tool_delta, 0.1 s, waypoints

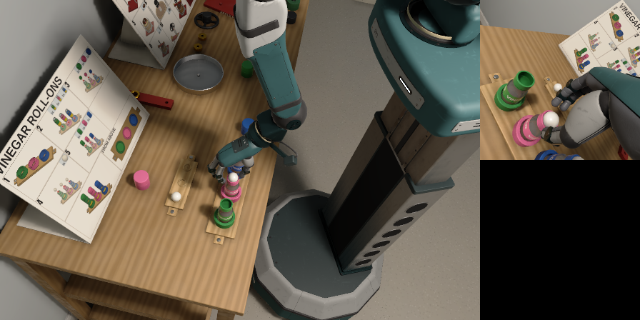R 50 879 525, 0 100 0, -98 0 -21, 36, tips 15 22 124, 24 71 125, 7 76 125. Base. Camera 987, 7 84 54, 100 -8 0

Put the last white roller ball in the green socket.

R500501484t500499500i500502500m499497500 B501500501
